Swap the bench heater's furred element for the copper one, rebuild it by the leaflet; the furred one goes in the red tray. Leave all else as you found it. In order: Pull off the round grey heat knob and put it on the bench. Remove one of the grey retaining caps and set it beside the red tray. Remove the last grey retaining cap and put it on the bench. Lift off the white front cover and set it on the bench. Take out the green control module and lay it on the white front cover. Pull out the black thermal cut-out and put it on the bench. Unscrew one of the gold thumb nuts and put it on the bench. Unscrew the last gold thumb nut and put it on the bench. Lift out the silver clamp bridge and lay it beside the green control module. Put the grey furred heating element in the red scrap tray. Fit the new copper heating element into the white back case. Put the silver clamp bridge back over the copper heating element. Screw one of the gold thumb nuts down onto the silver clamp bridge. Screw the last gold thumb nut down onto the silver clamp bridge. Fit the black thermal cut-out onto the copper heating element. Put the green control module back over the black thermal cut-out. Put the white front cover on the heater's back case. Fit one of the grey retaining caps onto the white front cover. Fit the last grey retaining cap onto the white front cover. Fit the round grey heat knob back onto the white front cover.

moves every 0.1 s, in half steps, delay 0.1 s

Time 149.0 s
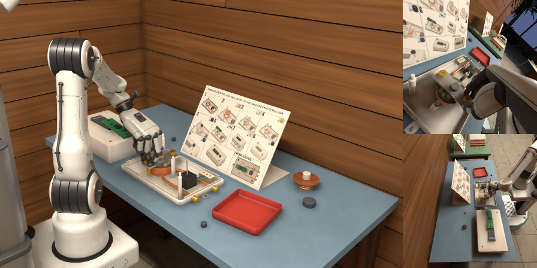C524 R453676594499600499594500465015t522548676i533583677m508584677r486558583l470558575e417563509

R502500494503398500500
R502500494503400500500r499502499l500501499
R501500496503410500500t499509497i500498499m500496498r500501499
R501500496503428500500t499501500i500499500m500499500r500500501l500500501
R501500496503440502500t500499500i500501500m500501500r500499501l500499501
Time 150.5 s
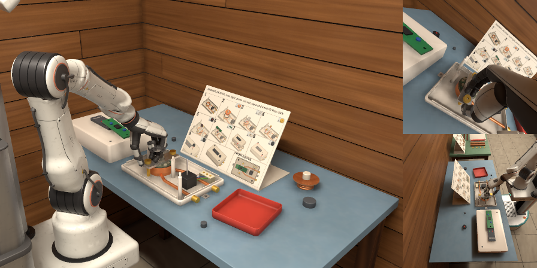C524 R453676593500600500578500562032t522540676i534593678m508594678r486556590l469556580e412564478

R502498501498562499500r500500503l501500502
R502498501498576499500r500501502l501500502
R502498501498590499500r499501502l500500502
R502498501497602500500l500500502
R502498501497606500500l500499502
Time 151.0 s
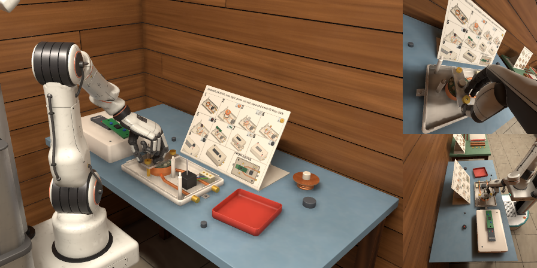C524 R454675593500600502599500489032t522540676i534593678m508594678r486557594l469556583e416563499

R502500501497608500500
R502500501496610502500
R502502501496610502500
R503502500499610502500
R501502498499608502500
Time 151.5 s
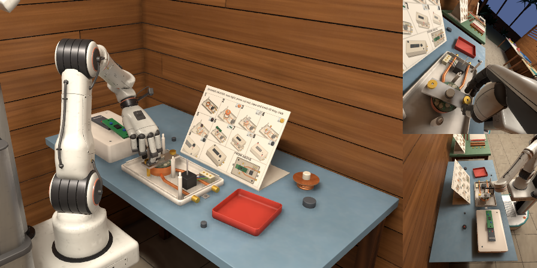C524 R454675594501600501542500409032t522540676i534593678m508594678r486557594l469555585e421568527

R501502498499610502500
R501502498500608503500
R502502497500608503500m501499500
R501502498500608503500t499504500i500497500m501496500
R501502498503608502500m500496500
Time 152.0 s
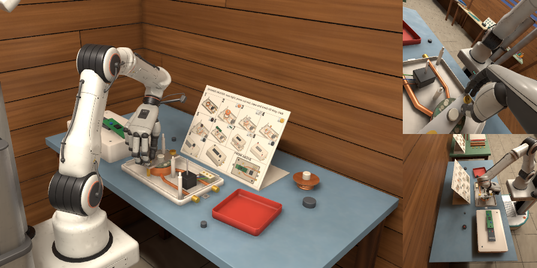C524 R454676594502600499443500418031t522540676i534592678m509593678r486557594l469555585e432573535

R501500498503572502500i500496500m500495500
R501496496502528504500t500503500i500496500m500495500
R500496497503506502500t500503500m500501500
R498498499502498501500t500503500i500496500
R500498497502462501500t500503500i500496500
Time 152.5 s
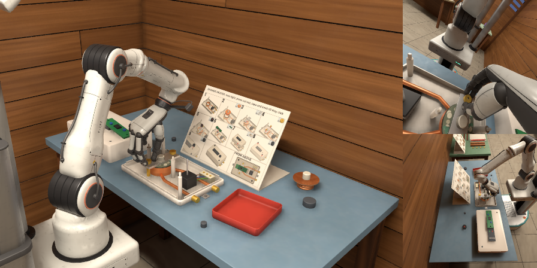C524 R454676593500600500420500440021t521546676i534587678m509590678r486557594l469555585e435572533

R501500498502418501500t500503500i500499500
R500500500501396498500t500504500i500502500
R497500500500392497500t500504499i499498499m500497499r500500499l501500499
R497498498498392499500t501510497i499494498m500494498r500500496l501501496
R497498498497392498500t501516495i499491498m500492497
